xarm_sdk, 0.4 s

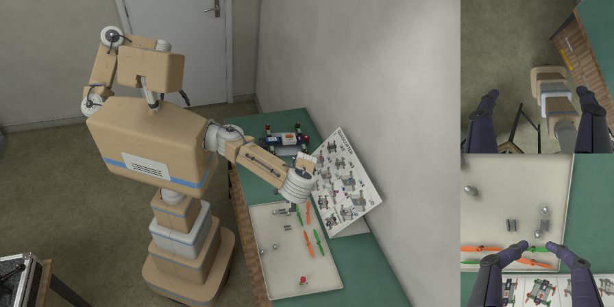R 85 -537 91, 1 1 -100, 89 45 1, 28, tips 0 -23 146, 0 22 146. L 383 144 279, 0 0 -100, 0 -100 0, 126, tips 0 75 146, 0 -74 147. Base. Camera -699 -550 1293, 62 23 -75, 33 -94 -1
right.set_servo_cartesian([84.8, -537.1, 91.4, 179.5, -0.1, 116.6])
right.set_gripper_position(190)
right.move_thumb(0.0, -22.9, 146.1)
right.move_index(0.0, 21.8, 146.5)
left.set_servo_cartesian([382.6, 143.9, 279.5, -179.9, 0.1, 0.0])
left.set_gripper_position(850)
left.move_thumb(0.0, 74.5, 146.0)
left.move_index(0.0, -74.1, 146.5)
base.move(0.0, 0.0, 0.0)

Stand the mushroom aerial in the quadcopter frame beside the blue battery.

right.set_servo_cartesian([-9.5, -577.6, 91.6, 179.5, -0.3, 117.2])
right.set_gripper_position(191)
right.move_thumb(0.0, -22.6, 146.2)
right.move_index(0.0, 22.3, 147.2)
left.set_servo_cartesian([382.9, 143.8, 279.6, -179.9, 0.0, 0.0])
